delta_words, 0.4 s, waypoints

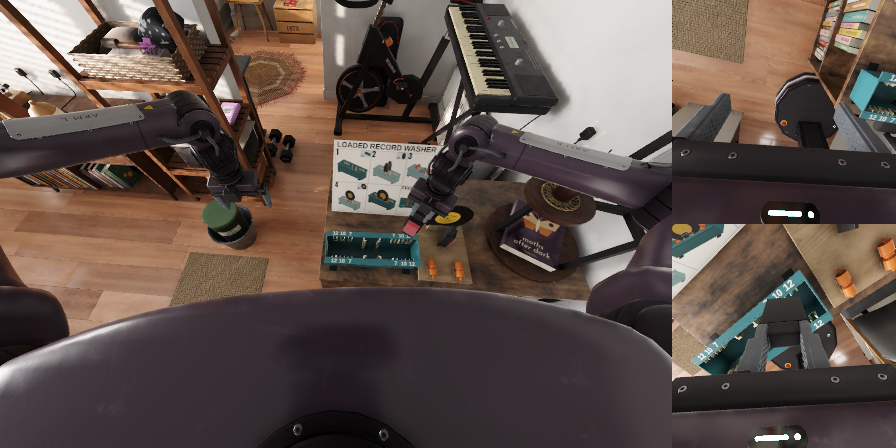R 254 590 329, 0 100 0, 80 0 -59, 31. L -255 553 345, 0 100 0, 100 0 5, 110. Base. Camera 1606, 0 89 45, 100 0 0

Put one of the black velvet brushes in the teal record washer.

R left 102 down 22 near 9 ccw 29 close 31 L left 1 B500500500
